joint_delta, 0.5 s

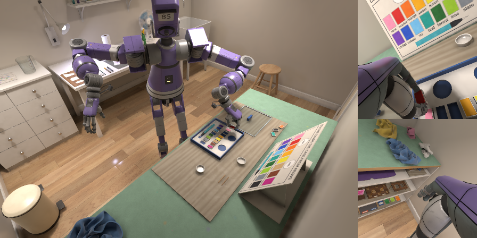R joints 85 116 -80 135 -123 52 -121, 312 -451 187, 0 0 -100, 91 -43 0, 96, tips 15 -12 123, 21 106 124, 4 106 125, -13 107 122. L joints 75 61 -80 122 30 -93 107, 438 278 70, 1 1 -100, -72 -69 -1, 14, tips 15 -27 125, 15 -67 125, 7 -44 65, -10 -42 58. Torso joints 494. Base. Camera 1157 -237 854, -73 19 -65, 28 96 -3

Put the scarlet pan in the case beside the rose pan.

Rt500500500i500500500r500500500 L471494472513444581431486t501492498i501508499m500500500r500500500
